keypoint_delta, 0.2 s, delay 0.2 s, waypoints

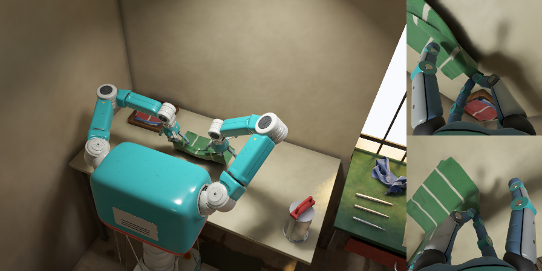R 86 1340 1214, 11 97 23, -35 25 -90, 0, tips 0 -5 124, 76 0 122, 0 4 127, -75 0 122. L -144 1338 1313, 10 97 21, -37 23 -90, 0, tips 0 5 122, 76 0 121, 0 -7 122, -75 0 122. Base. Camera 1460, 0 71 71, 100 0 0

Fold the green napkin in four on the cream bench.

R493523482496503493493503484t500525481i500500500m500460468r499500500 L491525479498501494497502495t500481486i500500500m500529476r499500500 B500500500
